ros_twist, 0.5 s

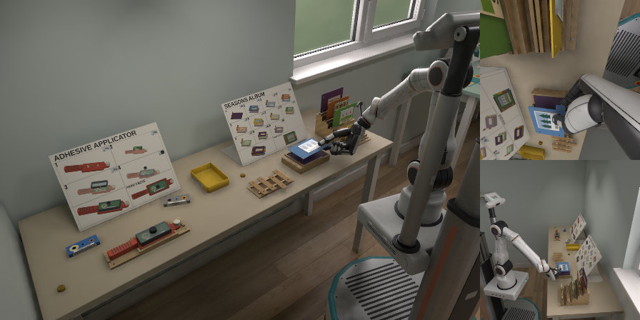R 504 169 75, 31 93 -21, -9 -19 -98, 0, tips 22 56 176, 23 76 179, 9 64 89, -14 61 80, -31 60 72. Base. Camera -716 944 924, 80 -25 -54, -32 -95 -4

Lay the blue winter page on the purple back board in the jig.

twist: {linear: {x: -0.001, y: 0.001, z: 0.023}, angular: {x: 0.00, y: 0.00, z: 0.02}}
gripper: {position: 0.000}
thumb: {thumb_x: 0.000, thumb_y: 0.000, thumb_z: 0.000}
index: {index_x: 0.000, index_y: 0.000, index_z: 0.000}
middle: {middle_x: 0.000, middle_y: 0.000, middle_z: 0.000}
ring: {ring_x: 0.000, ring_y: 0.000, ring_z: 0.000}
little: {little_x: 0.000, little_y: 0.000, little_z: 0.000}
cmd_vel: {linear: {x: 0.000, y: 0.000}, angular: {z: 0.000}}
